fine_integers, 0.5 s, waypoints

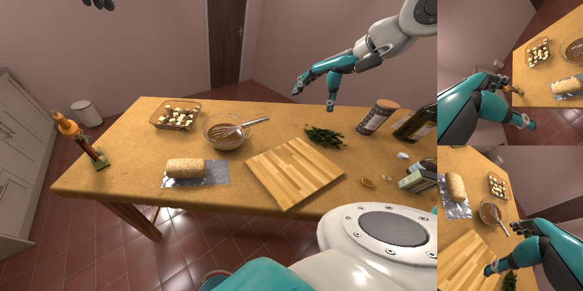R 225 -344 343, 1 0 -100, 100 0 1, 63, tips 10 -8 81, 14 69 82, 3 70 83, -8 70 80, -19 69 68. L 343 -55 485, 0 0 -100, -100 0 0, 63, tips 10 8 81, 14 -69 82, 3 -70 83, -8 -70 80, -19 -69 68. Camera 89 -45 485, 60 -36 -71, -52 -86 0
22528,-34414,34287,22159,22199,50,6340,982,-761,8133,1394,6941,8211,259,6984,8273,-829,7005,8029,-1859,6863,6762,34320,-5460,48485,-22219,22204,52,6340,995,759,8134,1393,-6943,8211,262,-6974,8270,-829,-7024,8021,-1857,-6866,6760

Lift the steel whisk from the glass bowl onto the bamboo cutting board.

27940,-39827,34822,22060,19916,995,6340,982,-761,8133,1394,6941,8211,259,6984,8273,-829,7005,8029,-1859,6863,6762,34320,-5460,48485,-22219,22204,52,6340,995,759,8134,1393,-6943,8211,262,-6974,8270,-829,-7024,8021,-1857,-6866,6760
